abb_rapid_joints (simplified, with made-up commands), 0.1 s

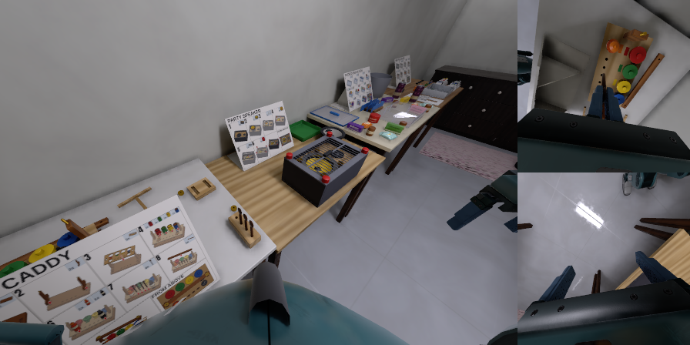R joints 25 106 -27 115 103 -83 17, 325 -462 283, 0 0 -100, 0 100 0, 110. L joints 94 118 -86 102 90 -97 -53, 199 614 269, 0 -1 -100, 59 80 -1, 6. Torso joints 472. Base. Camera 112 3 606, 74 3 -67, 4 -100 0
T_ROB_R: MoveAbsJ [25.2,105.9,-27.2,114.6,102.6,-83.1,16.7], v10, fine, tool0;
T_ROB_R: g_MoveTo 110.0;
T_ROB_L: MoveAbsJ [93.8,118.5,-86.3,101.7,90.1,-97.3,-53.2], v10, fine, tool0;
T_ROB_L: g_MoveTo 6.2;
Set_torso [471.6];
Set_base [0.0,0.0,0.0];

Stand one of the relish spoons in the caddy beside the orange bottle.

T_ROB_R: MoveAbsJ [25.1,105.8,-27.1,114.5,102.6,-83.2,16.7], v10, fine, tool0;
T_ROB_L: MoveAbsJ [92.5,119.7,-94.9,98.8,88.3,-87.4,-60.3], v400, fine, tool0;
T_ROB_L: g_MoveTo 0.0;
Set_base [-0.1,0.1,0.0];
